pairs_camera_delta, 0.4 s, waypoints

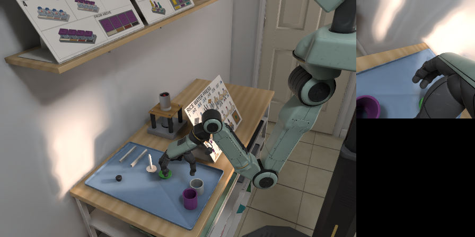R 4 212 1078, 3 84 54, -100 -1 9, 83, tips 20 5 148, 31 107 150, 8 107 150, -13 48 79. Base. Camera 877, -6 -84 -53

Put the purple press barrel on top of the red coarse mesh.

position x=+40 y=+56 z=-48 rotation rx=-0.5 ry=-0.3 rz=-2.0 grip=+1 thumb thumb_x=+0 thumb_y=+1 thumb_z=+0 index index_x=+0 index_y=-1 index_z=+0 middle middle_x=+0 middle_y=-1 middle_z=+0 ring ring_x=+0 ring_y=+0 ring_z=+0 | base forward=+0 left=+0 turn_left=+0.0
